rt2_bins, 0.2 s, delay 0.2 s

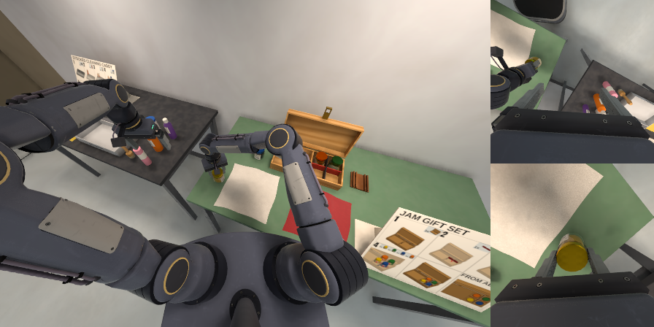R 490 143 63, 0 0 -100, -38 92 0, 58. L 440 343 332, 12 0 -99, 0 100 0, 110. Base. Head 0 55. Camera 45 2 788, 57 0 -82, 0 -100 0

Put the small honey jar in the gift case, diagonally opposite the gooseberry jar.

0 128 102 147 128 128 128 173 128 128 128 128 128 128 0 128 128 128 128 128
